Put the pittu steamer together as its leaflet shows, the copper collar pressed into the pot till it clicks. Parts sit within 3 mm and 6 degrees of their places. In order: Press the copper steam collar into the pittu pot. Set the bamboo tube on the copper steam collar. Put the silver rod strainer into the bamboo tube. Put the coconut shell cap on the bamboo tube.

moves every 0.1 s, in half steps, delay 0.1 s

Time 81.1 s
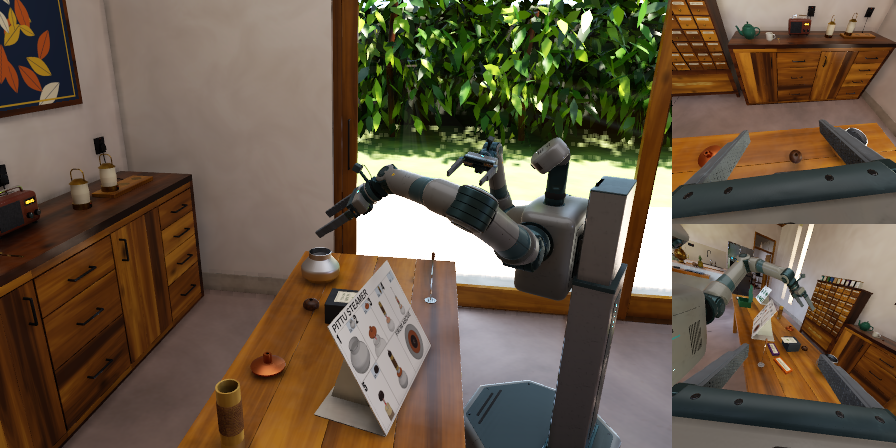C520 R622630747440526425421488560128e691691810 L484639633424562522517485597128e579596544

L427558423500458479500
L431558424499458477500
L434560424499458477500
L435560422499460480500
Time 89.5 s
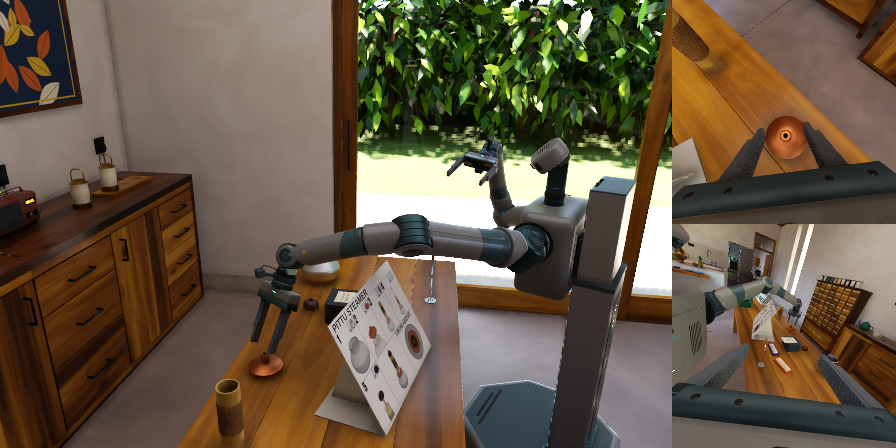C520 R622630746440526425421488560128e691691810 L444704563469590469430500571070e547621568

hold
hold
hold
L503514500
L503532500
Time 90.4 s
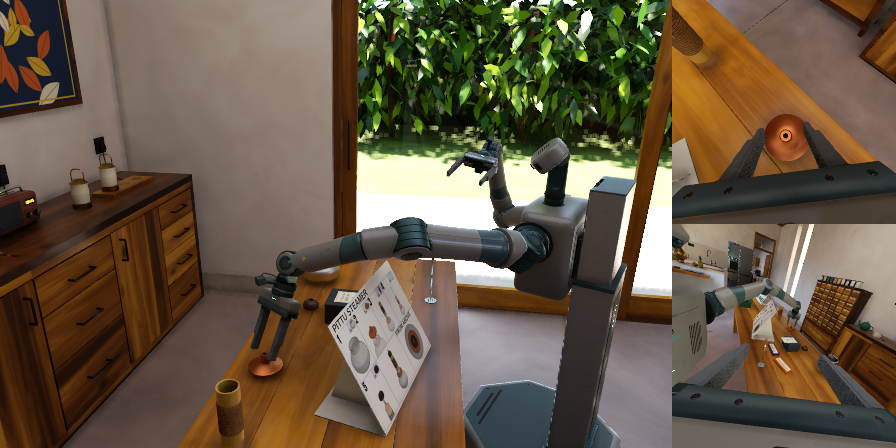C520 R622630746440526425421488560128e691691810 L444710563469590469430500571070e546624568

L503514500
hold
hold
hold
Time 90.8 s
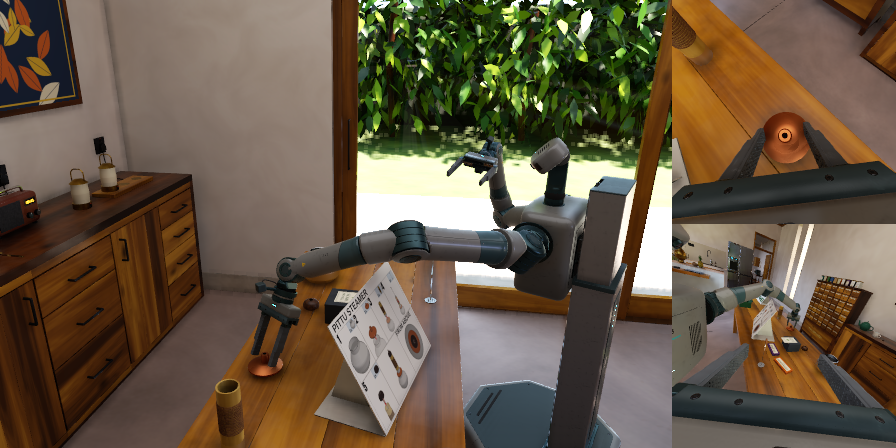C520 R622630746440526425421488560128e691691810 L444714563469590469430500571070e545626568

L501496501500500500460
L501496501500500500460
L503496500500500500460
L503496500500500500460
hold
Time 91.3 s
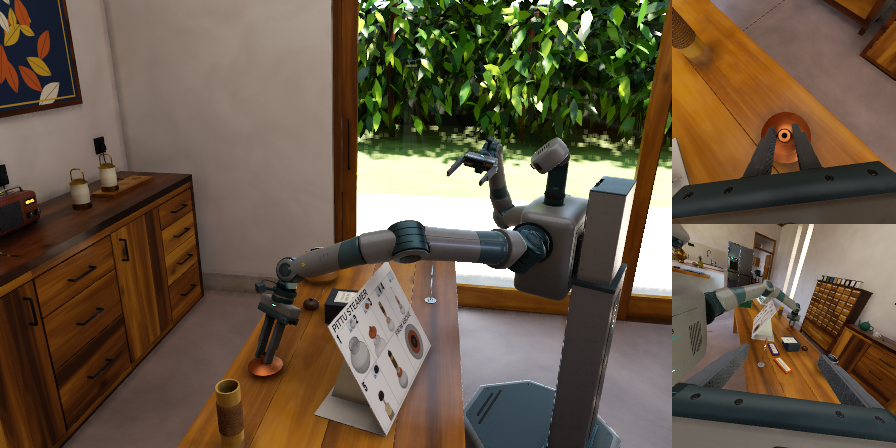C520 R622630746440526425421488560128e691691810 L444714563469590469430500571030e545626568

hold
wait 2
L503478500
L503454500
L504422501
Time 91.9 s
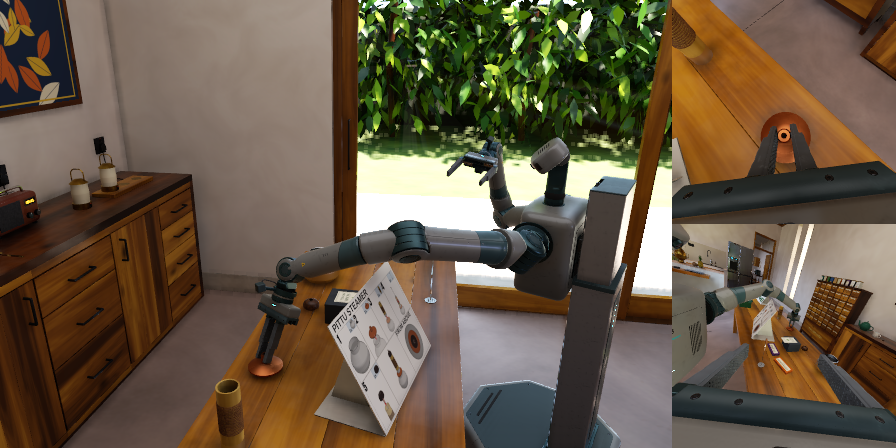C520 R622630746440526425421488560128e691691810 L444714563469590469430500571023e545626568

L504398501
L503382503
L504376501e511452512
L504386501e509456517
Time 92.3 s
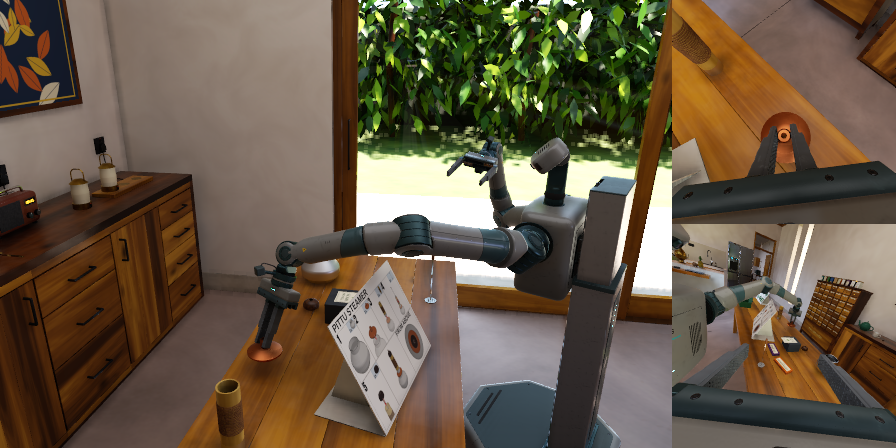C520 R622630746440526425421488560128e691691810 L444699563469590470430500572023e547620567

L503404500
L503436500
hold
hold
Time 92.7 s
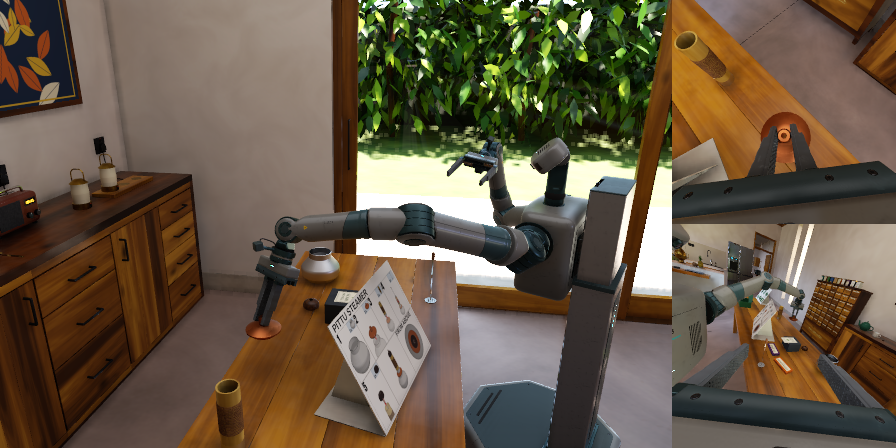C520 R622630747440526425421488560128e691691810 L444683563469590470430500571023e549614569

hold
hold
B501497500
B505487500
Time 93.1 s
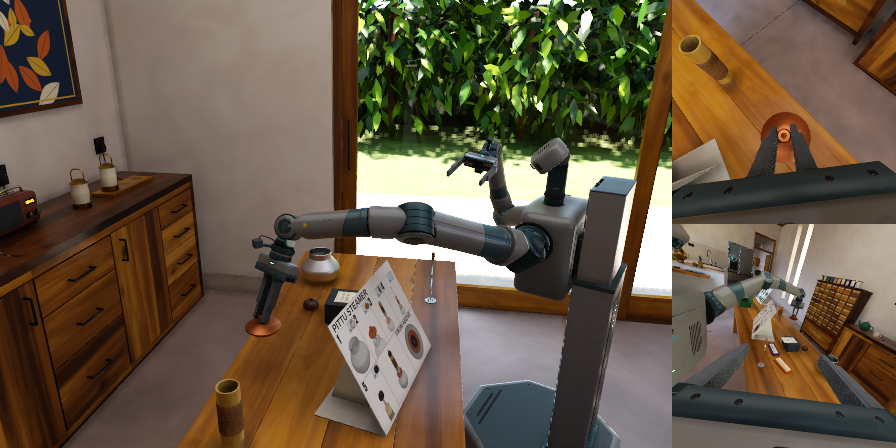C520 R622630746440526425421488560128e691691810 L444682563469590469430500571023e549613569

B510474500
B515462500
B519453500
B522447500
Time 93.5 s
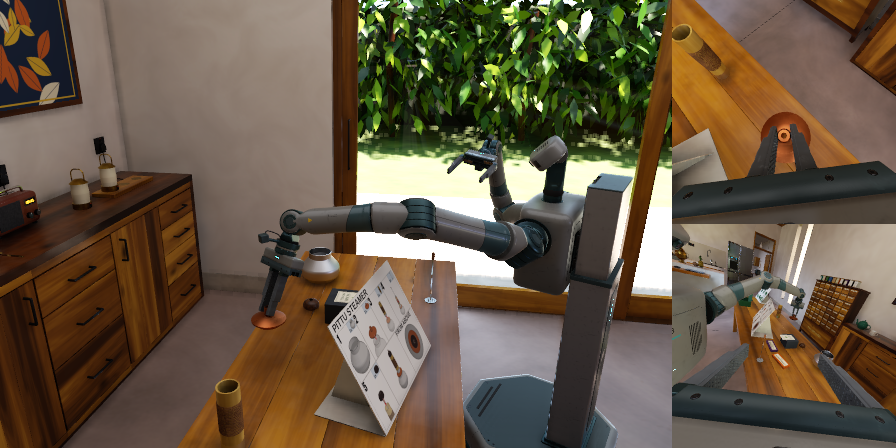C520 R625630760440526425421488560128e694691820 L448682576469590469430500571023e552613580

B522445500
B521447500
B519452500
B516461500
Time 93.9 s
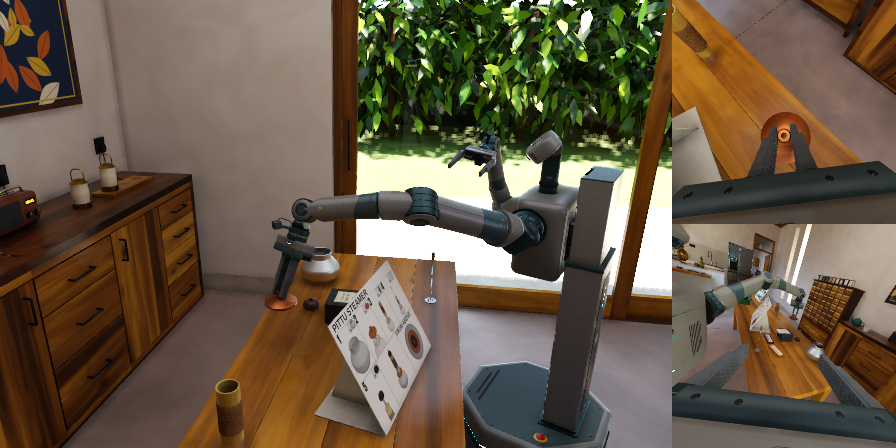C520 R631630785440526425421488560128e699691845 L454682601469590469430500571023e558613604

B511472500
B506486500
hold
hold
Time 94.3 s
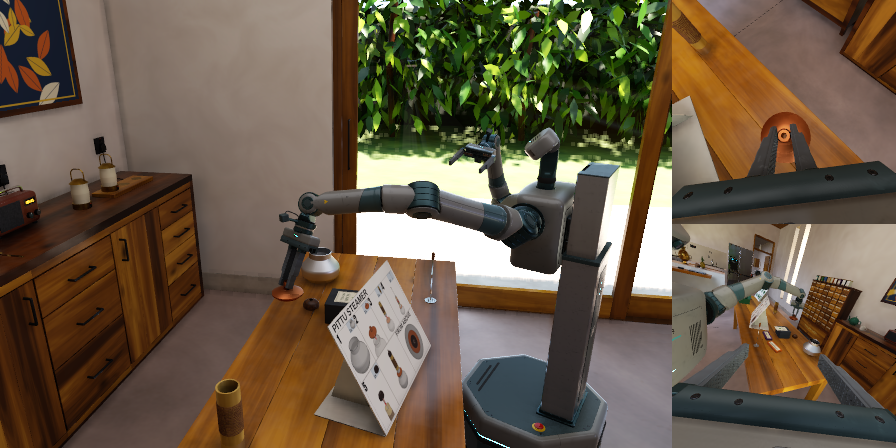C520 R634630796440526424420488560128e702691858 L457681612469590469430500571023e561613617

hold
hold
hold
hold
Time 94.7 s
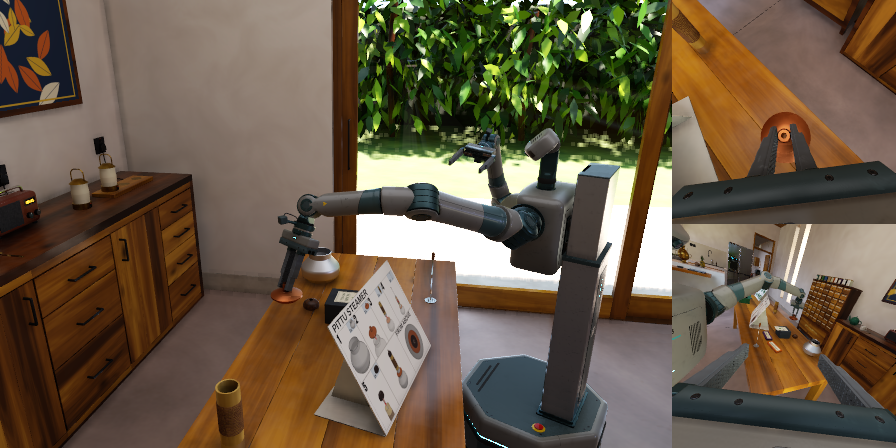C520 R633630795440526425420488560128e702691858 L456682611469590469430500571023e561613617

hold
L503496503
L505496518500508500500
L510494539500516500500
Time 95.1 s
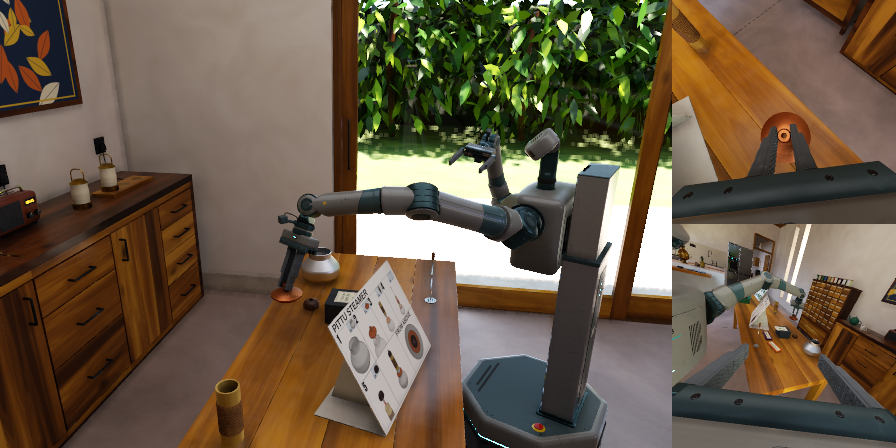C520 R634630795440526425420488560128e702691858 L456682611469590469430500571023e561613617

L515492564500528500500
L518492584500536500500
L522492598500542500500
L521492605501546501500
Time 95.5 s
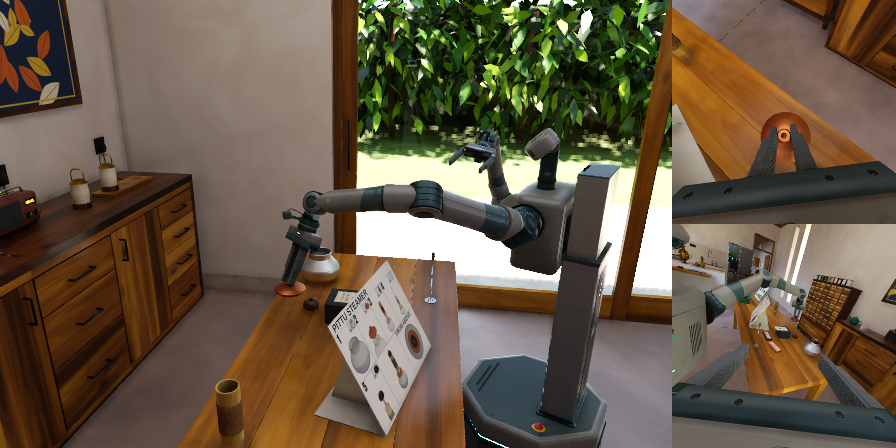C520 R634630795440526425420488559128e702691858 L458682622464590474443501582023e563611615

L522492609503548500500
L524494611501548499500
L524494611501548499500
L524494611500548500500
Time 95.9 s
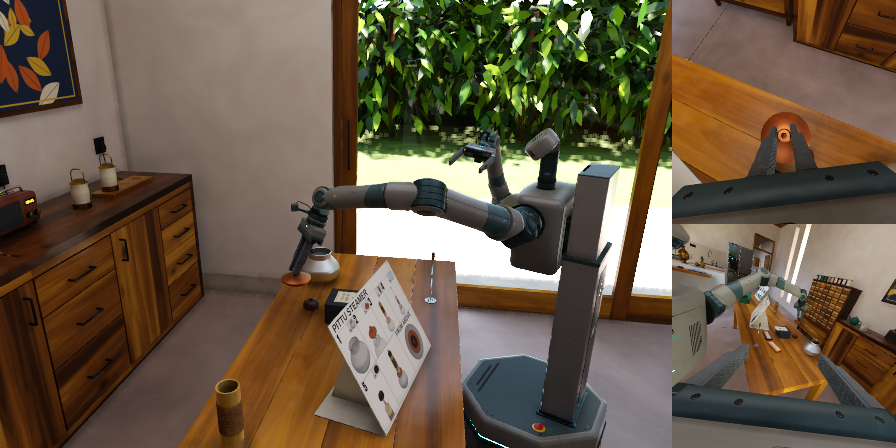C520 R634630795440526425420488559128e702691858 L461681641459590485467500594023e565609613

L524492611501548501500
L524492611501548501500
L527492611501548499500
L527494611501548499500
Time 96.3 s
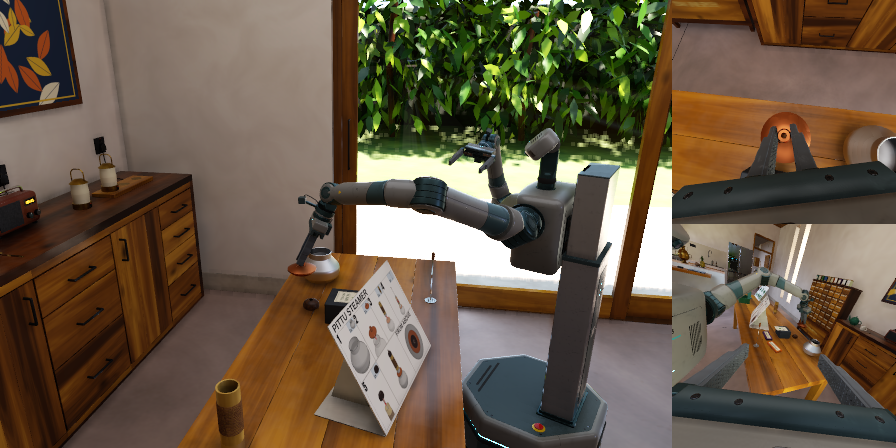C520 R634630795440526425420488560128e702691858 L465680659456590497495500600023e565608614

L527494611501548499500
L527494611501548501500
L527492611501548501500
L528492609501546501500
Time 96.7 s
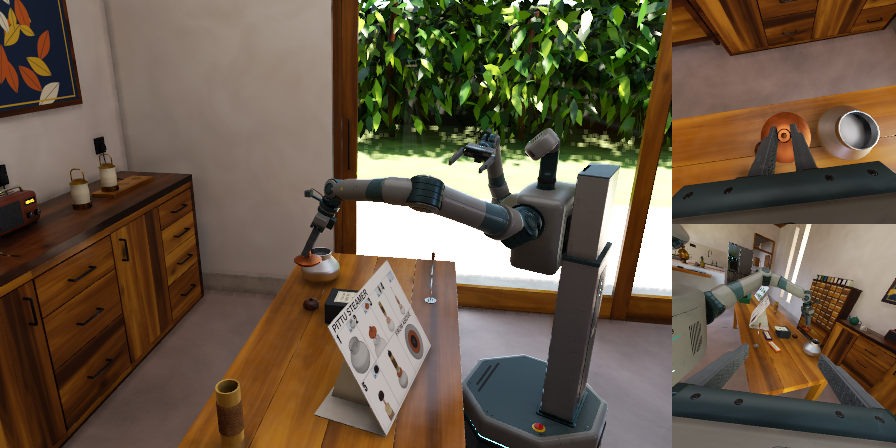C520 R634630795440526425420488560128e702691858 L469680678458590510523500597023e564607618

L525494604501544499500
L525494595501542499500
L519494577500534500500
L514494556501524501500
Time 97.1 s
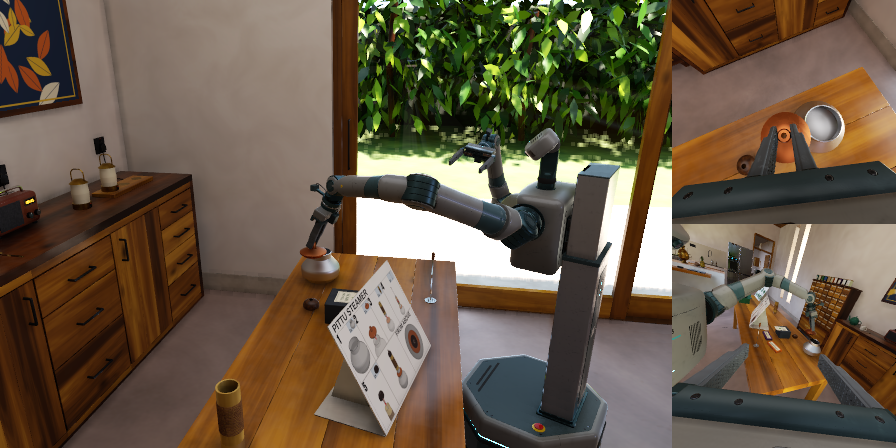C520 R634630795440526425421488560128e702691858 L473679695462590520547500588023e561608623

L511496532501514501500
hold
L504496504
hold
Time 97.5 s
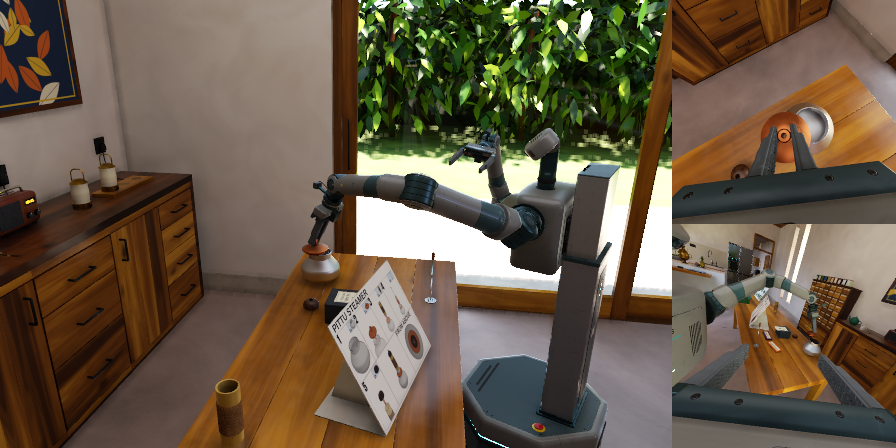C520 R634630795440526425420488560128e702691858 L474679701463590524554500584023e560608626

hold
L508498521
L515500543
L520502567
L524504575e489480563
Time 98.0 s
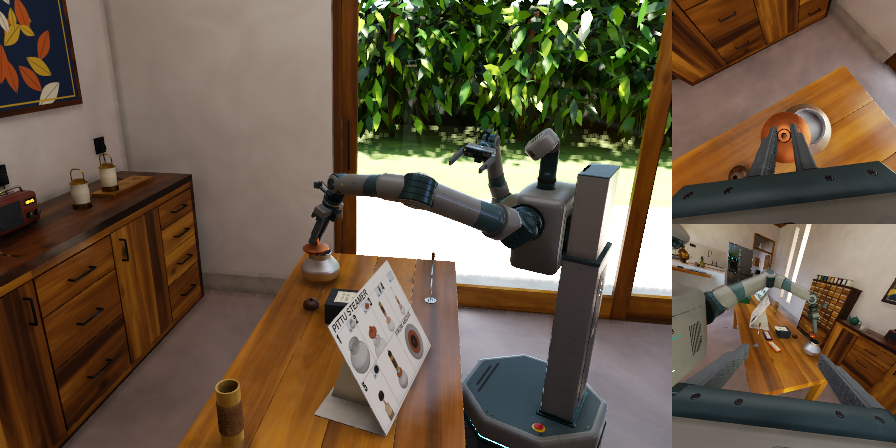C520 R634630795440526425421488560128e702691858 L475679704463590524554500584023e559607627

L522510565
L515516546
L510524522
L506528508
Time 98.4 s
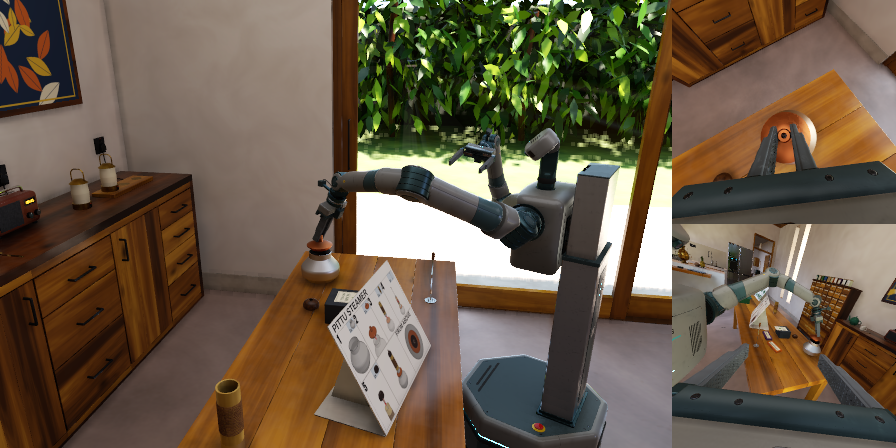C520 R634630795440526425420488560128e702691858 L478681715463590523554500584023e558605636

L504530501
L503528500
L503518500
hold
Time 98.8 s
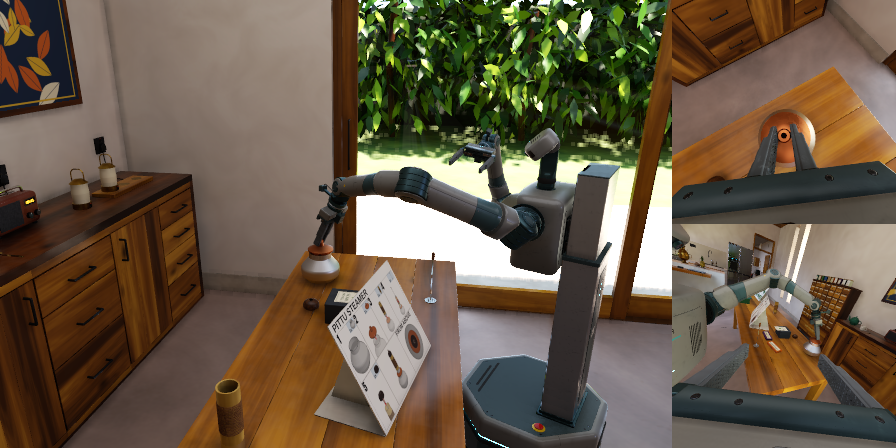C520 R634630795440526425420488560128e702691858 L478687716463590524554500584023e557606637

hold
hold
L503506500
L503514500
L503522500
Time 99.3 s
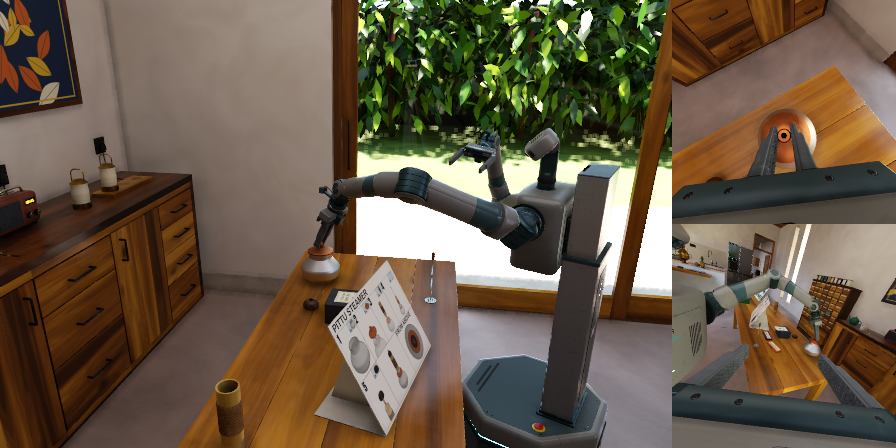C520 R634630795440526425421488560128e702691858 L478688716463590524554500584023e557606637

L503530500
hold
L504526498
L504514498
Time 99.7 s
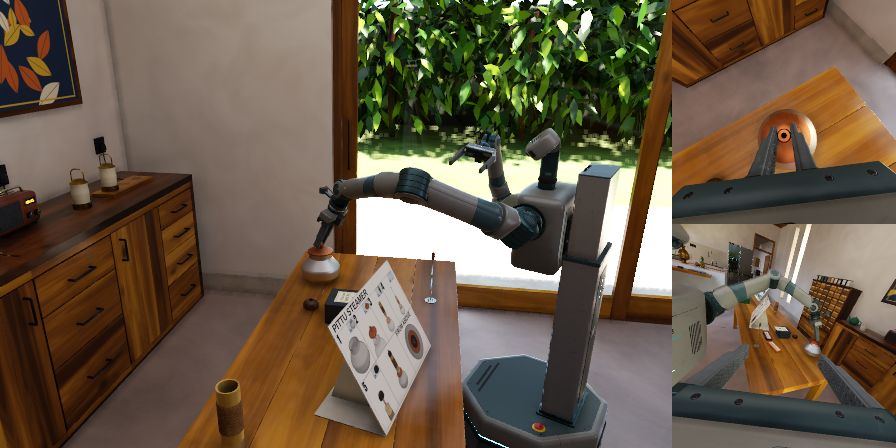C520 R634630795440526425420488559128e702691858 L478688716462589524554500584023e557607637

L504500498
L504492498
L503486500
hold
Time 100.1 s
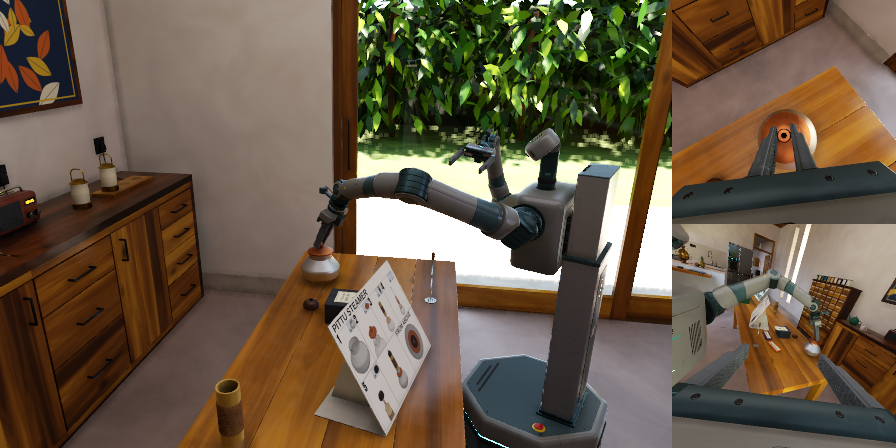C520 R633630795440526425420489560128e702691858 L478688716462589524554500584023e557607636

hold
L503488500
hold
hold
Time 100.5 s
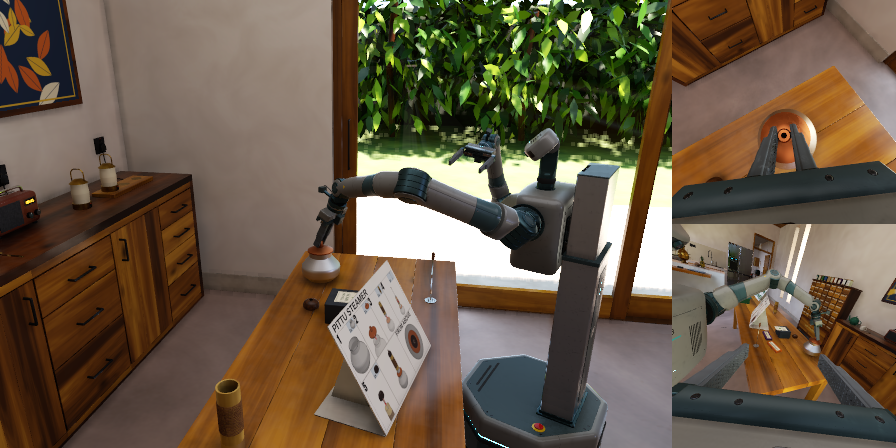C520 R634630795440526425421488560128e702691858 L478687717463590524554500584023e557607637

hold
L503498500
L504504498
L504506498
L504504498500500500540
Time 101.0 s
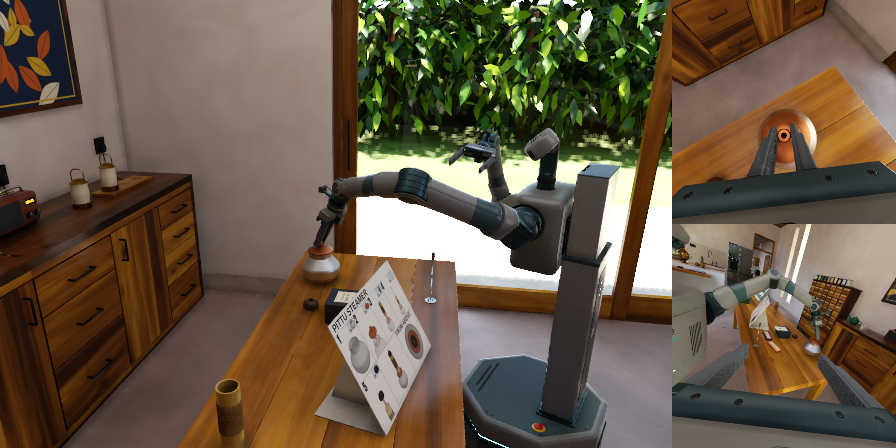C520 R634630795440526425421488560128e702691858 L478688717463590524554500584023e557607637

L503502500500500500540
L501502499500500500540
L501502499499500499540
L501502499499500499540
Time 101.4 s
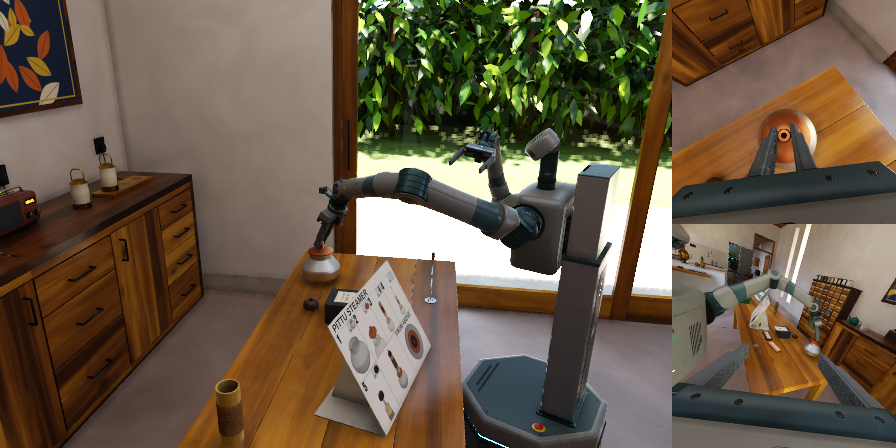C520 R634630795440526425420488560128e702691858 L479688717463590524554500584023e557607637

L501502499499500499540
L501500499500500500540
L503496500500500500529
hold
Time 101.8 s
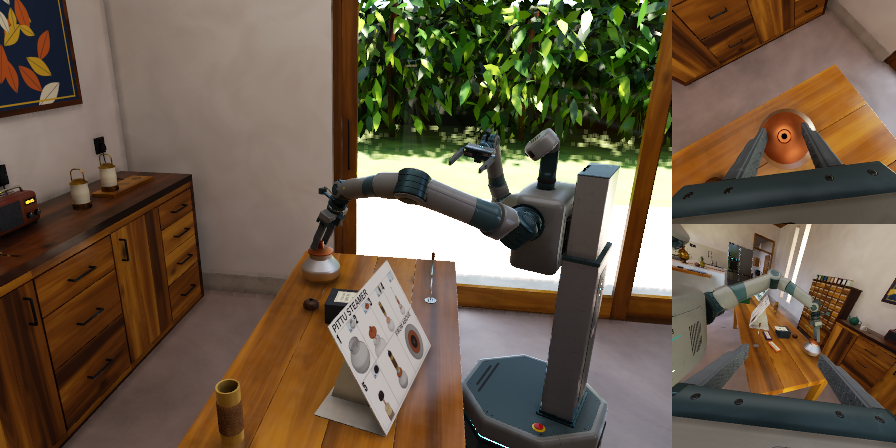C520 R634630795440526425420488560128e702691858 L478689717463590523554500584071e557607637

hold
L501498499
hold
hold
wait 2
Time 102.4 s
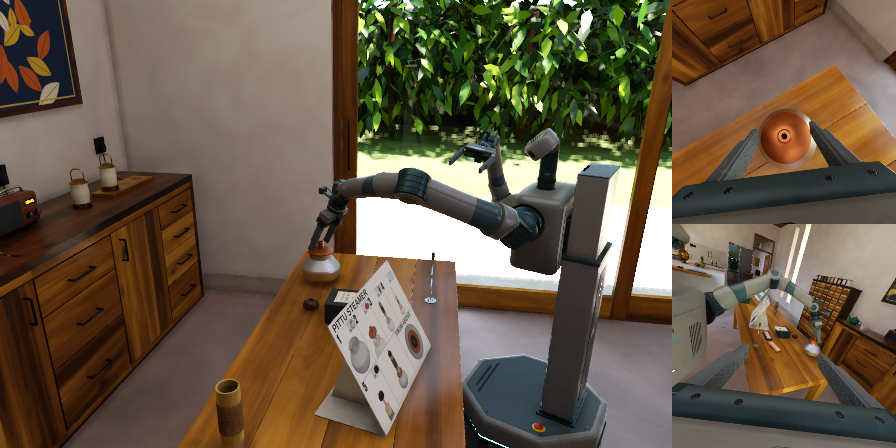C520 R634630795440526425420488560128e702691858 L478689716463590523554500584092e557607637

L501500499
hold
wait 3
L503478500
L503456500
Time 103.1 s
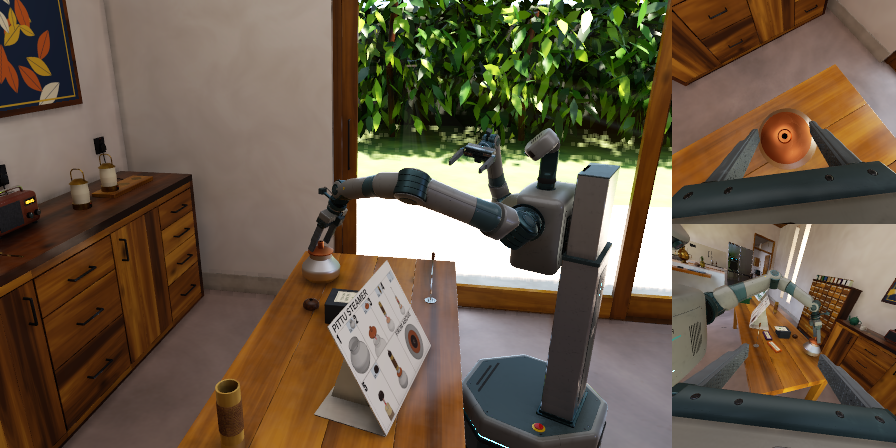C520 R634630795440526425421488560128e702691858 L478689716463590523554500584092e557607637

L503434500
L503430500
L501448499
L503472500
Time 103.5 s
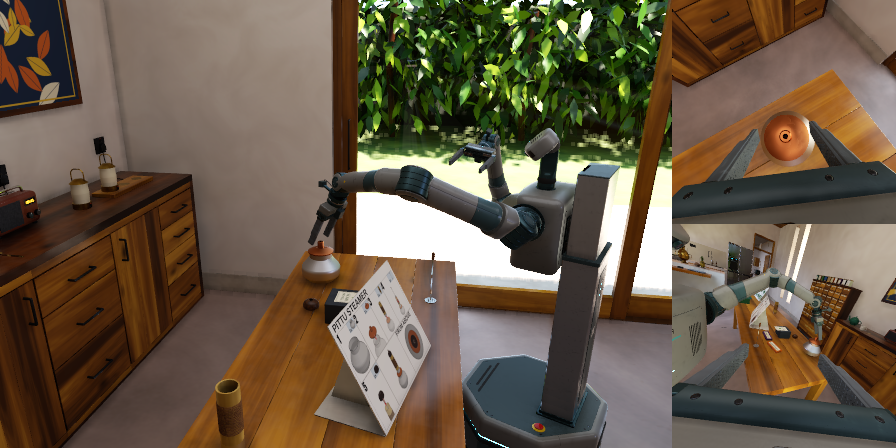C520 R634630795440526425420488560128e702691858 L478680716463590523554500584092e558604637

hold
hold
L501496499
hold
B499502500
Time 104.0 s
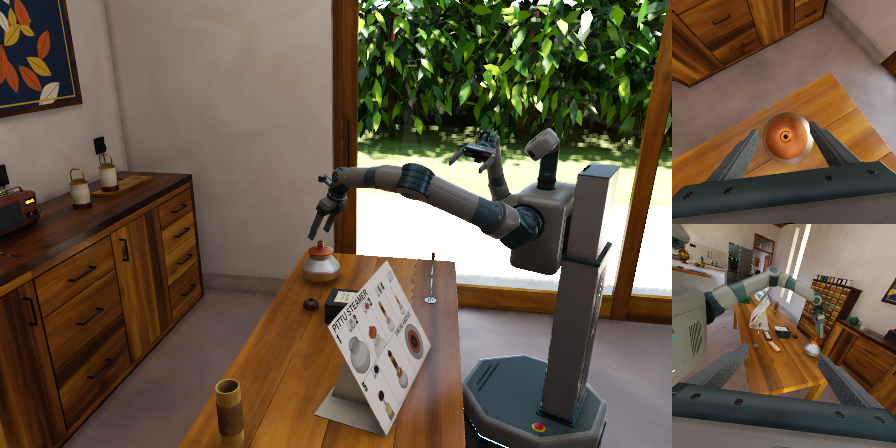C520 R634630795440526425420488560128e702691858 L478677716463590523554500584092e559603637

B496508500
B492517500
B488526499
B484534499
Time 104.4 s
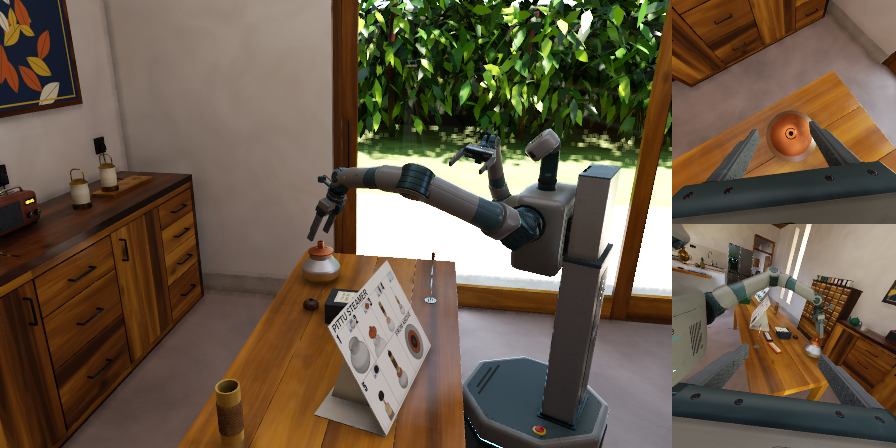C520 R633630791440526425420489560128e702691854 L478677712463590523554501584092e558603633

B480542500
B477548500
B475553500
B474557500
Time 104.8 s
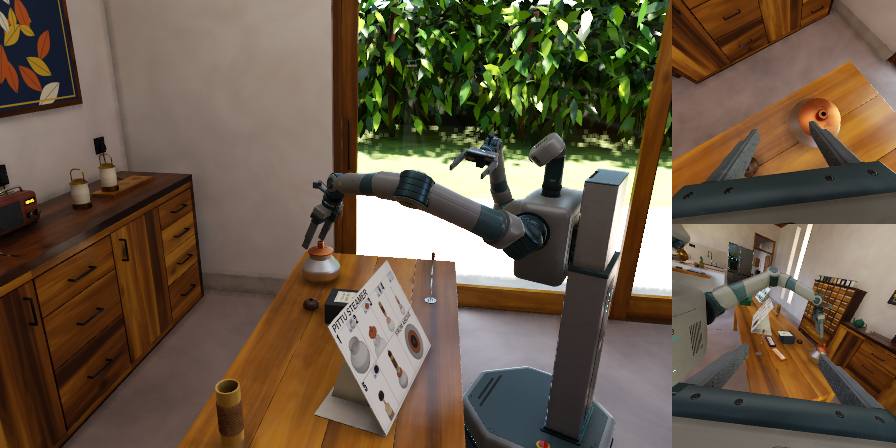C520 R629630769440526425421488560128e698691835 L474677691463590523554500584092e554603614

B472560499
B471561499
B471561500
B472560500
